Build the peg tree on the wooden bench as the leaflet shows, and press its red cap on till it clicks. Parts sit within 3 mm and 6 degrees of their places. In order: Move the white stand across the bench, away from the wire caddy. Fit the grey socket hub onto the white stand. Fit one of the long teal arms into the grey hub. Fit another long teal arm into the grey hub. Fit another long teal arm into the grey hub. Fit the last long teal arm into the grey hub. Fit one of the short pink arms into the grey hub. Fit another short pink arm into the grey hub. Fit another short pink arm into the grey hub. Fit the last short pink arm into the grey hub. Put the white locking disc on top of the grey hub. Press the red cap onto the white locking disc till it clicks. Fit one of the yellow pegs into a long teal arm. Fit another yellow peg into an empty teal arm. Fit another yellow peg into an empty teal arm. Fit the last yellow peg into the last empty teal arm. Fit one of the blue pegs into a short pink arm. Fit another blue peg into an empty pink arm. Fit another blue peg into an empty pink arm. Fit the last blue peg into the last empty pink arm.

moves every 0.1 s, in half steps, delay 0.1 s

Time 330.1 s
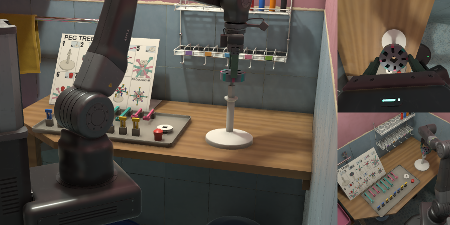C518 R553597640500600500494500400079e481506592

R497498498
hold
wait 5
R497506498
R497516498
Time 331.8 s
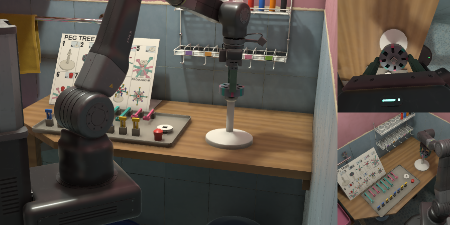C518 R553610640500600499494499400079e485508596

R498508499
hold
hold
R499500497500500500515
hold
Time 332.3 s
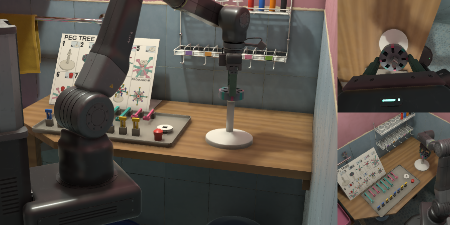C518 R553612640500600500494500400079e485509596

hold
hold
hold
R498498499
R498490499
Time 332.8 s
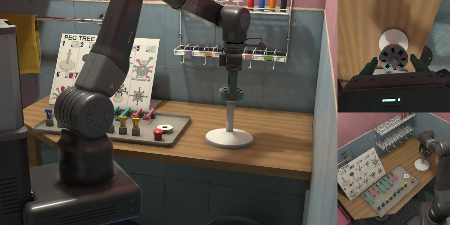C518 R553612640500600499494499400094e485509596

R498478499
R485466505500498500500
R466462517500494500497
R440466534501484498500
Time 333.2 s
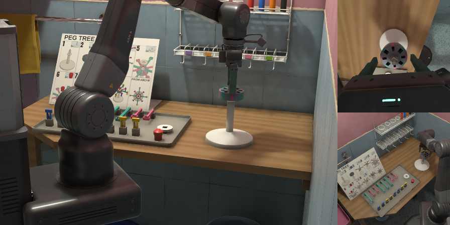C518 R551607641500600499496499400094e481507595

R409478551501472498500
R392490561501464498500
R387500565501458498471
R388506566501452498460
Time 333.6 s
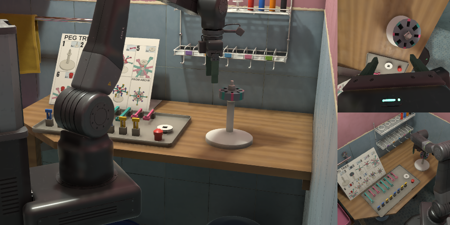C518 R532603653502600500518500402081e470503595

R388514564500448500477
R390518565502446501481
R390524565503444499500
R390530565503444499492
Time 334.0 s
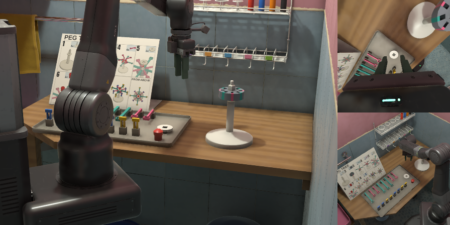C518 R507607667503600501554499416032e461503599

R391536563503444499500
R395544563503448499500
R397552560503450499500
R404564557503454502500
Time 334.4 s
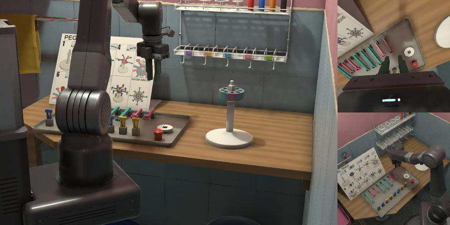C518 R484616681504600503583499444024e454507608

R411576552503458502500
R429584541502466501500
R451584527502476501500
R475570515502488501500
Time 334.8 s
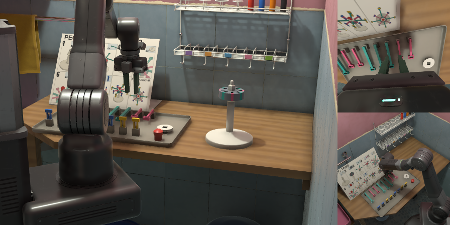C518 R466632692502600505595499470024e448514621

R490550506502496501500
R497528501
hold
R501502498
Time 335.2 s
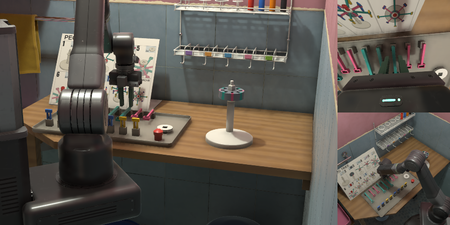C518 R464642693501600505596500473024e447518626

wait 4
R501498498
hold
hold
R501512498
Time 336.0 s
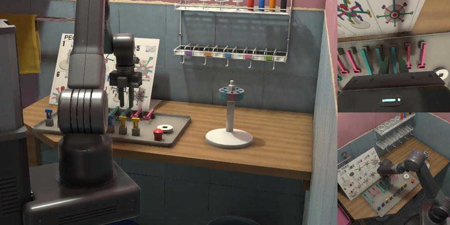C518 R464642693501600506596500473024e447518626

R503524499
R501528498
R501522498501500498476
R499512497
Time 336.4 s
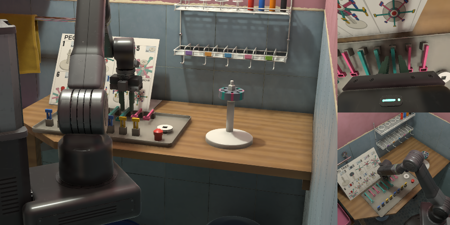C518 R464647693502600506596500473024e447520629

hold
hold
hold
hold
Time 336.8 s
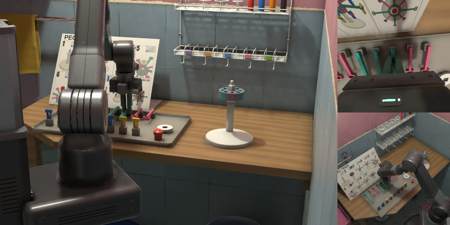C518 R464648693502600506596499473009e447521629

hold
R501496498
R501492498
R499474497
R500454496
R509434489500502500500
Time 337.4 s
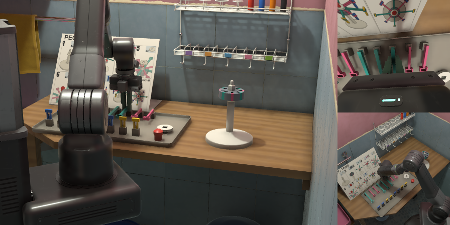C518 R464644693502600506596500473009e447519628

R522420483499506502500
R540412468499510502500
R557414455499514502500
R571422442497516501500
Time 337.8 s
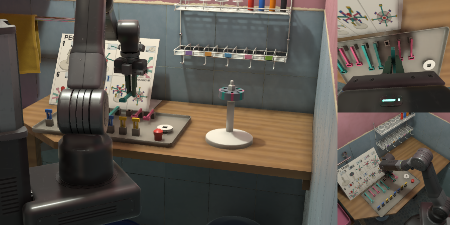C518 R472625687501600506594501466009e451509613

R577434437497518501500
R581442434498520499500
R585448432496522500500
R587454428496522500500
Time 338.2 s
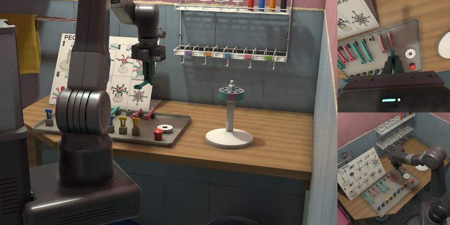C518 R490611673501600504588501453009e457503599

R589458429497522501500
R590462428497522501500
R591466426497522501500
R591472426497522501500
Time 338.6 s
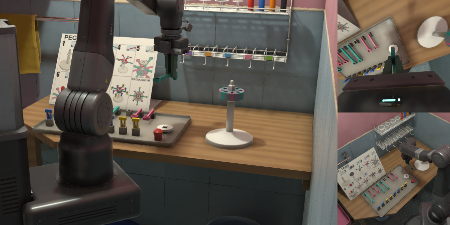C518 R509603657501600502579501439009e461500590

R592476427497520501500
R593480425497518501500
R593484425498516499500
R587492431498514499500
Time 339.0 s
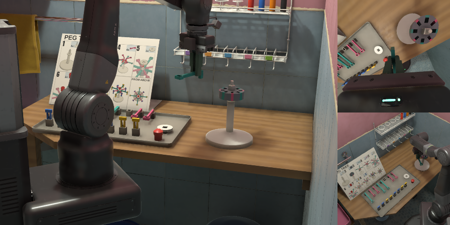C518 R529599642500600501570501429009e467500585

R578502439498510499500
R560514454498506499500
R539524470
R518524485
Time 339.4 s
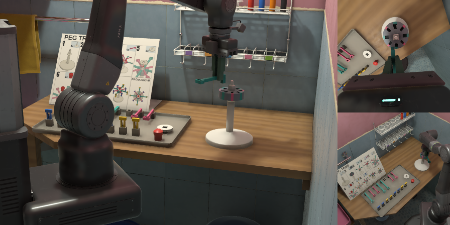C518 R542600632500600500566500425009e472501585

R504520493
R498514499
R498508499
R498504499
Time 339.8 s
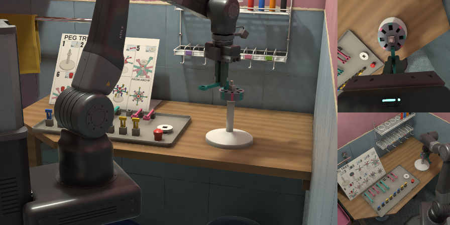C518 R543604631500600500566500425009e475502586

hold
hold
hold
hold
hold
R498498499
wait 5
R498500499
R498502499
R498506499502500501500
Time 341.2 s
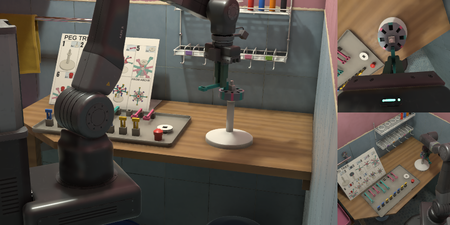C518 R543605631500600500566500425009e475502587

R498510499
R498510499
R498510499
R498510499
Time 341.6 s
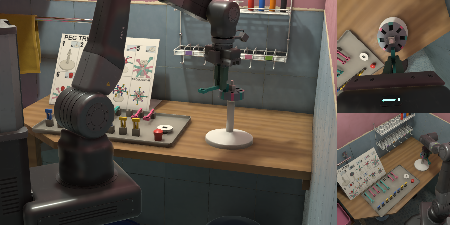C518 R543607631500600501566501425009e476502587

R498510499
R499510497
R499510497
R498508499
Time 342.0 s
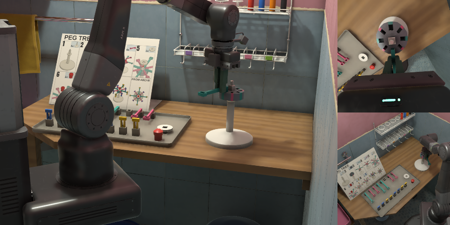C518 R543610631500600501566501425009e477503588

R498504499
hold
hold
R498500499500500500515
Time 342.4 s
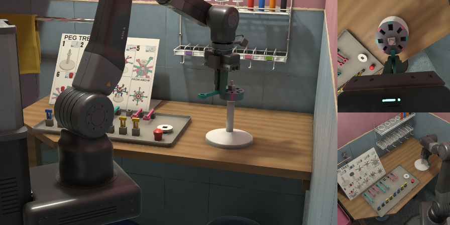C518 R543611631500600501566501425009e477503588

hold
hold
hold
R499494497
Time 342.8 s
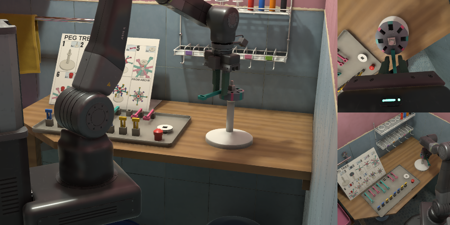C518 R543611631500600501566501425024e477503588

R499482497
R495466501
R478452513500498500500
R457450530500494500500
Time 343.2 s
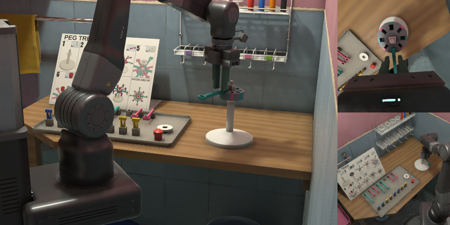C518 R541604633500600501567501425024e474502586

R428462550501490498500
R407480563501488498500
R398494570501484498500
R397506571502482501500
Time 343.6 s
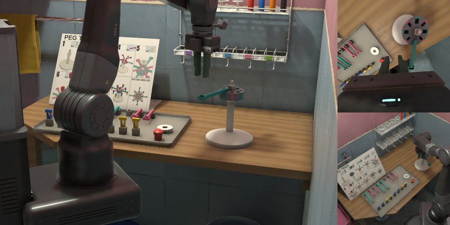C518 R523599645501600501573500432024e464500585

R399516573502482501500
R400522571503480499500
R400526571503480499500
R401530569503480499500
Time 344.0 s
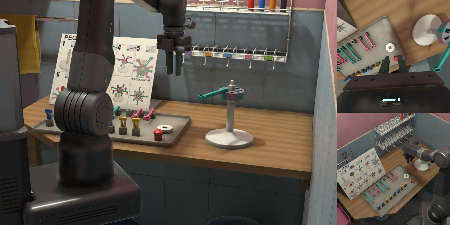C518 R504603659502600502581500442024e460500589

R403536570503478499500
R404540568503478499500
R405546569502480501500
R406550568503480502500
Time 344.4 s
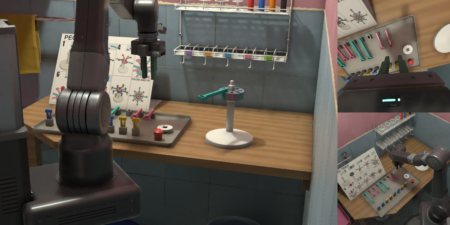C518 R480612676502600503590499457024e453503601

R410556565504482500500
R413562560503484499500
R420572557502484501500
R430578551503486502500
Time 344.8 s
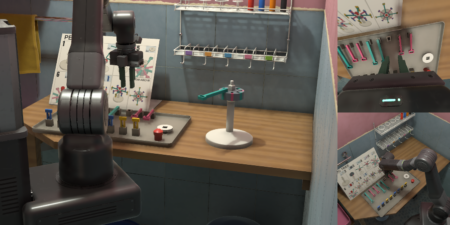C518 R461626690502600505595499469024e446510615

R448576537502490501500
R466568522
R484550511502498501500
R493532503
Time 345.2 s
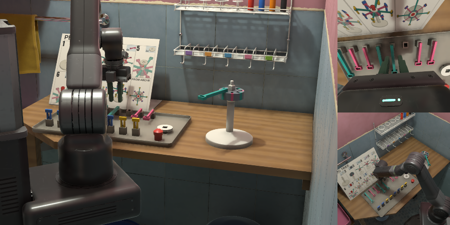C518 R453640696502600505596500473024e442518626

R498514499
R501504498
hold
hold
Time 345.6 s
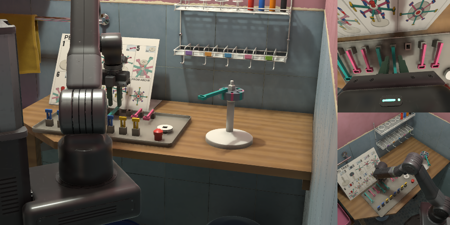C518 R453642696501600506596500473024e442519627

hold
hold
R501498498
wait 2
R501512498
R501524498
R501528498
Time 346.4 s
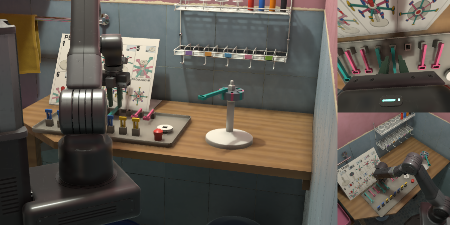C518 R453645696501600506596500473024e442520628

R499522497500500500476
R499512497
hold
R501500498
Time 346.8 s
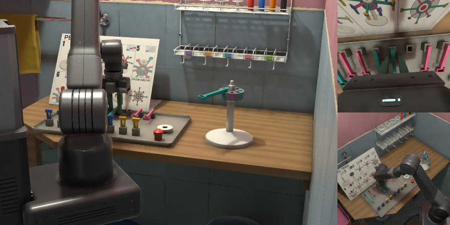C518 R453648696501600506596500473024e442521630

hold
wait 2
R501496498
R501492498
R499474497
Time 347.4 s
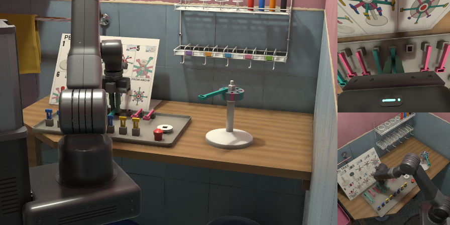C518 R453648696501600506596500473009e442521630

R502454497501502498500
R511432493500510500500
R523418485499522502500
R548412475499538502500
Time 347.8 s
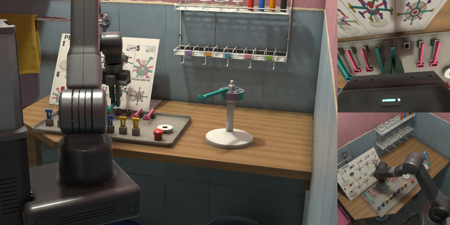C518 R454639695502600506596500470009e442517625

R568414464500552500500
R583422458497562501500
R590432454497568501500
R594442451497574501500
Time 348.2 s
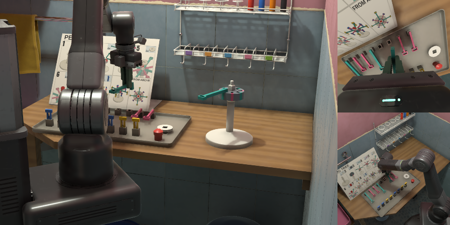C518 R470619688503600504574501433009e450507609

R596448448497578501500
R599454447499582502500
R602458446499582502500
R604462446499582502500
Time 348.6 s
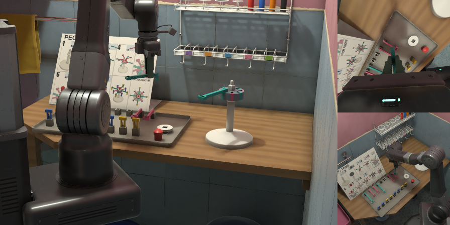C518 R491608677503600501524501403009e458504601

R604466446499580502500
R604472446499578502500
R604474446500574500500
R605480444500568500500
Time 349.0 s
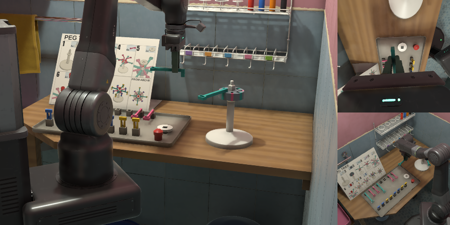C518 R511602667501600500471500404009e464503598

R605484444500560500500
R599492447500548500500
R588500454500538500500
R565514464500522500500
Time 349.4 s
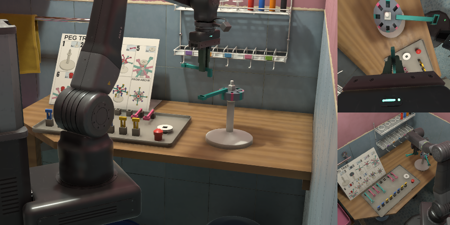C518 R534598655500600500432500427009e473504596

R542524476
R521524489
R505518496
R498512499
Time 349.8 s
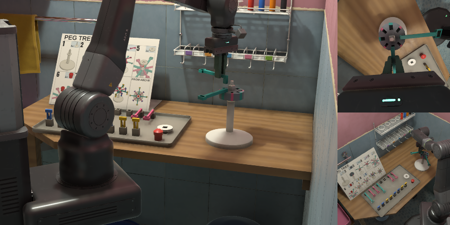C518 R545603650500600500425500434009e479507597

R498508499
R498504499
hold
hold
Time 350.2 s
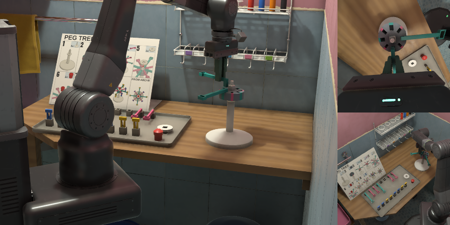C518 R545605650500600500425500434009e479507597

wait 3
R497498498
hold
R498498496
hold
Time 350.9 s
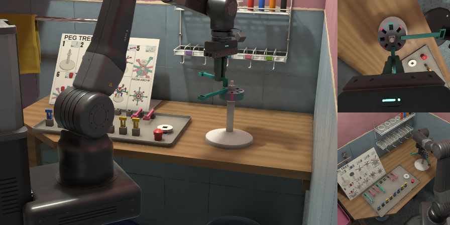C518 R544605650500600500425500434009e479507597

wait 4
R498500499
R498502499
R498506499
R498508499
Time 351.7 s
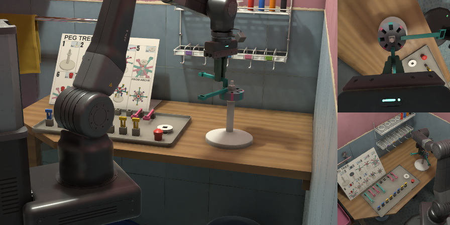C518 R544605650500600500425500434009e479507598

R497508498
R498508496
R499510497
R498510499
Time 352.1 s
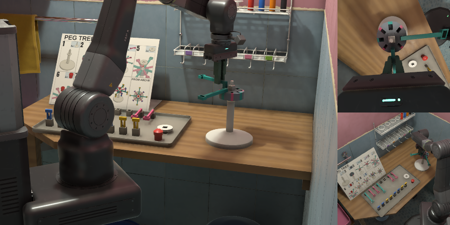C518 R544608650500600500425500434009e480507598

R498510499
R498510499
R499508497
hold
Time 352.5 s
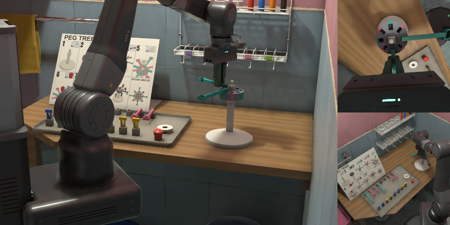C518 R544610650500600500425500434009e480508599

hold
R498500499500502500515
hold
hold
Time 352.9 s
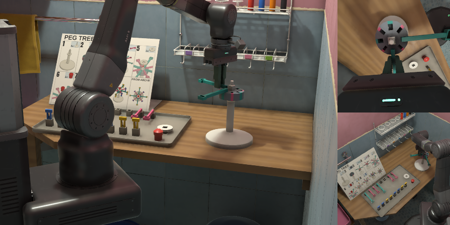C518 R544611650500600500425500434009e481508599

hold
hold
hold
hold
R498488496
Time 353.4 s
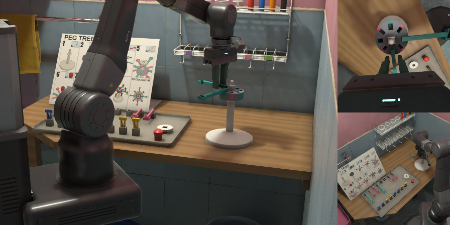C518 R544611650500600500425500434024e481508599

R497474498
R484464504501494498500
R463460515501488498500
R431466531500476500500
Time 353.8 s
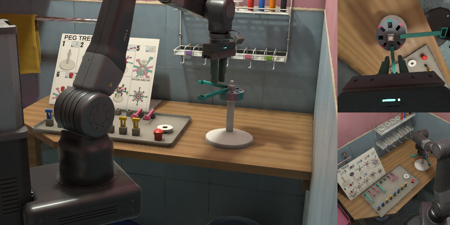C518 R540604652501600500428500431024e477506597

R403476545500460500500
R388488552498448499500
R385496553498440499500
R385506553500434500500
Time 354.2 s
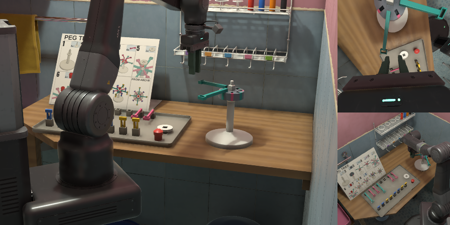C518 R518601663501600499457500410024e466503597

R387510554501430498500
R388514552501426498500
R387518554501422498500
R388524552501420498500
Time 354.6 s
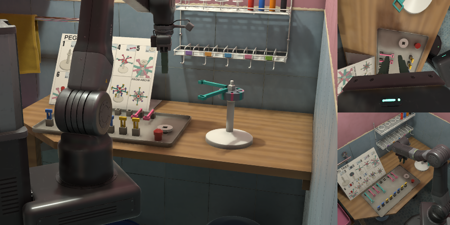C518 R496604673503600500504500400024e459503598

R388528552501422498500
R390534551500424500500
R392540552502424501500
R396548550503428499500
